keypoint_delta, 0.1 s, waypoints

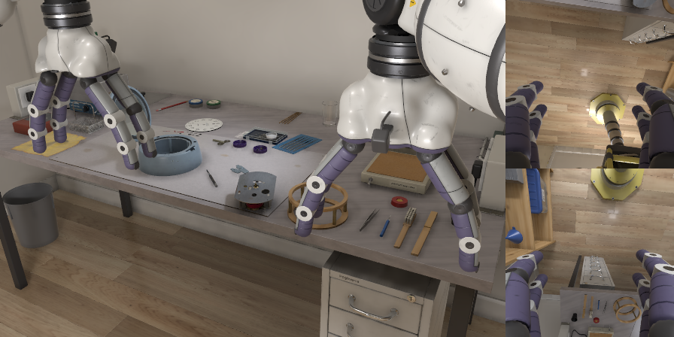R 182 392 601, 0 100 0, -91 0 41, 202, tips 29 -117 235, 29 116 235, -29 116 235, -29 -116 235. L -338 365 900, 0 100 0, 91 0 -41, 202, tips 29 117 235, 29 -117 235, -29 -117 235, -29 117 235. Camera 642, -2 43 90, 100 4 0

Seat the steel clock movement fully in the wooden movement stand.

hold
